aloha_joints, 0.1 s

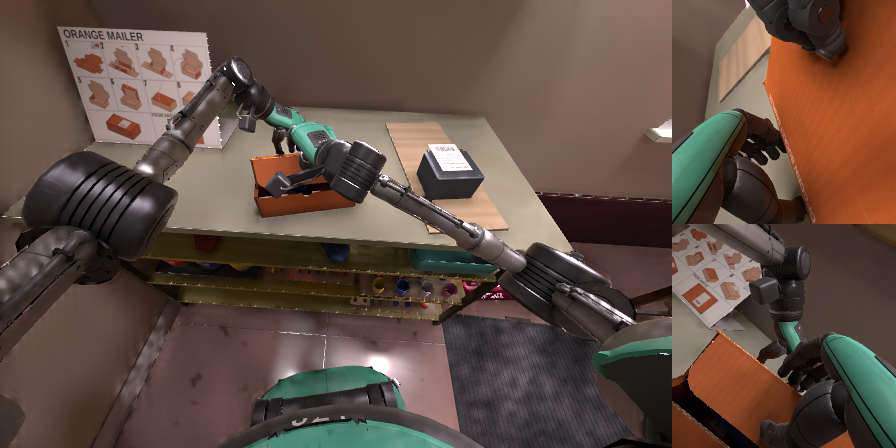R joints 50 30 -53 120 5 -65 52, 550 15 139, 49 23 -84, 80 25 54, 49, tips 15 15 124, 20 78 125, 4 78 125, -13 79 122, -28 81 109. L joints 82 2 -40 30 68 -74 -73, 692 34 64, 18 5 -98, -10 99 3, 50, tips 15 -14 124, 21 -79 126, 4 -79 126, -13 -80 122, -27 -82 110. Torso joints 217. Base. Head -7 44. Camera 148 -10 438, 60 -9 -79, -12 -99 2
[1.426, 0.030, -0.693, 0.532, 1.183, -1.293, -1.270, 0.52, 0.015, -0.014, 0.124, 0.021, -0.079, 0.126, 0.004, -0.079, 0.126, -0.013, -0.080, 0.122, -0.027, -0.082, 0.110, 0.878, 0.524, -0.926, 2.102, 0.091, -1.126, 0.911, 0.51, 0.015, 0.015, 0.124, 0.020, 0.078, 0.125, 0.004, 0.078, 0.125, -0.013, 0.079, 0.122, -0.028, 0.081, 0.109, 0.217, 0.000, 0.000, 0.000, -0.121, 0.759]

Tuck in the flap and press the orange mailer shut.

[1.428, 0.028, -0.693, 0.525, 1.184, -1.292, -1.273, 0.52, 0.015, -0.015, 0.124, 0.022, -0.079, 0.126, 0.004, -0.079, 0.126, -0.013, -0.080, 0.122, -0.027, -0.082, 0.110, 0.897, 0.506, -0.924, 2.046, 0.128, -1.113, 0.890, 0.50, 0.014, 0.016, 0.124, 0.021, 0.078, 0.125, 0.004, 0.078, 0.125, -0.013, 0.078, 0.122, -0.027, 0.081, 0.109, 0.217, 0.000, 0.000, 0.000, -0.120, 0.759]
